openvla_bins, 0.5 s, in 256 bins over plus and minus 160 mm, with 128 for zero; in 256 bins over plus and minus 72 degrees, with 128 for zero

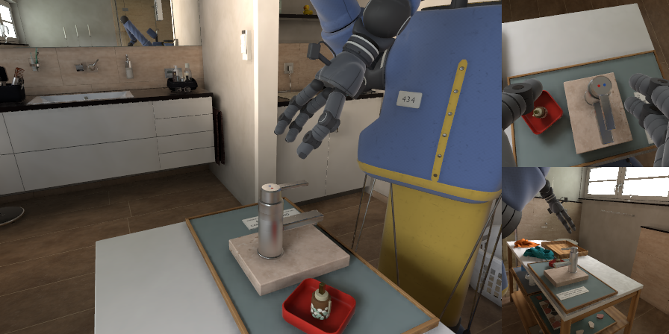R 87 -57 615, -57 79 20, -16 -35 92, 100, tips 0 -62 177, 15 60 178, -15 60 178. Camera 1231, -1 -94 -35

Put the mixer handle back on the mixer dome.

133 123 123 128 129 131 168 128 128 128 128 128 128 128 128 128
